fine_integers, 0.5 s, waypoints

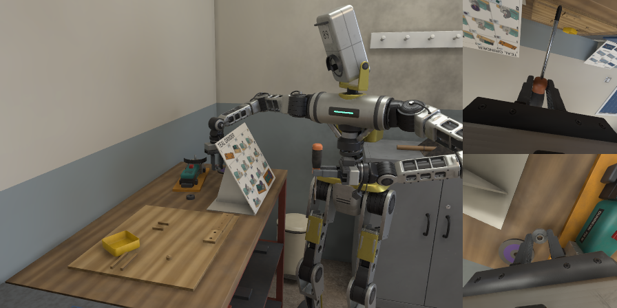R 186 -573 52, 0 -1 -100, 91 -42 0, 29. L 409 46 215, 50 -87 0, 87 50 -1, 26. Base. Camera 1433 539 584, -74 -61 -27, -63 77 -1
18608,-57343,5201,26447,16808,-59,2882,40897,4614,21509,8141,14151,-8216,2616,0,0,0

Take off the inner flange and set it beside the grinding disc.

18534,-57360,1222,26446,16769,-26,0,40886,4616,21617,8137,14138,-8219,91,-2,1,0
